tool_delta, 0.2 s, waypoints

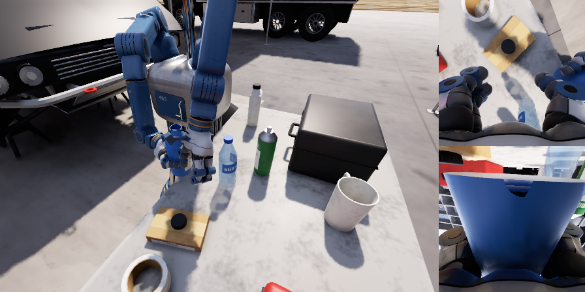R -123 434 498, 76 0 -65, 65 0 76, 55, tips 0 -41 115, 15 35 117, -15 37 117. L -76 375 383, -22 93 -29, -59 11 80, 65, tips 0 45 116, 15 -43 117, -15 -43 117. Camera 1302, 0 61 79, 100 0 0

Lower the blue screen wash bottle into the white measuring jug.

R499500500500500500485t500519494i500481494m500480494 L482512462499515512499t500500500i500499500m500499500
